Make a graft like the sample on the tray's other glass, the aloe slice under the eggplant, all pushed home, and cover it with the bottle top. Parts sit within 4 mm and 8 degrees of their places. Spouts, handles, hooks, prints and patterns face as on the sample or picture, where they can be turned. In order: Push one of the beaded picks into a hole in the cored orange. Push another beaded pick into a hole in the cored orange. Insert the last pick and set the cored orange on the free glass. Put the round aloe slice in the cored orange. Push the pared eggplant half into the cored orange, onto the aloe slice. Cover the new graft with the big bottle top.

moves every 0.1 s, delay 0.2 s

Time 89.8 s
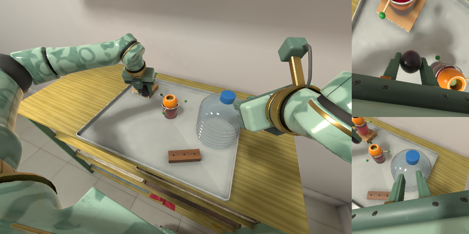C547 R542556315497562578595477522024e611510249 L471593373504595531599501484039e407540323 E526548

L540483484500514499500
L534489485500511499500
L523494490500508500500
L513499494500505500500
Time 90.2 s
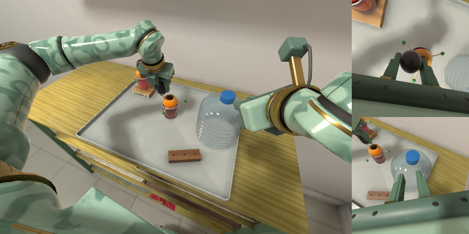C547 R542556315497562578595477522024e611510249 L491584365512595529592500462039e416538328 E526548

L505501498
L501500499
hold
hold
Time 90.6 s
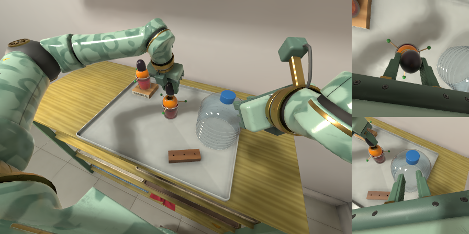C547 R542556315497562578595477522024e611510249 L495584364513595529591500458039e419538329 E526548

L498504500
L496510499
L496513499500500501500
L498514499
L500514499
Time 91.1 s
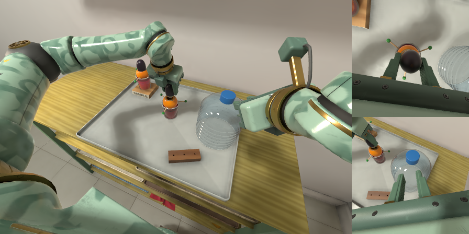C547 R542556315497562578595477522024e611510249 L494588363512595529591501458039e418539328 E526548

L500512499
L500510499
L499512499
L499512500
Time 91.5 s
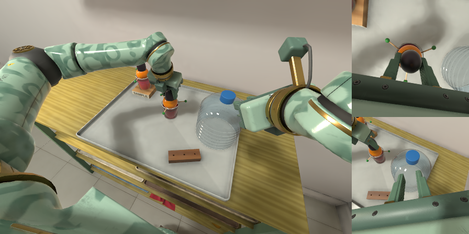C547 R542556315497562579595477522024e611510250 L494592364513595530591501458039e418541329 E526548

hold
L499507499
L499502499
L500498499
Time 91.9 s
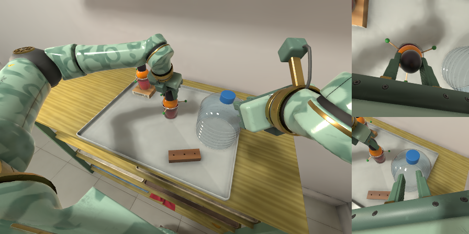C547 R542556315497562579595477522024e611510250 L494592364513594530591501458039e418541329 E526548

L500494499
R500499499 L500493500
hold
hold
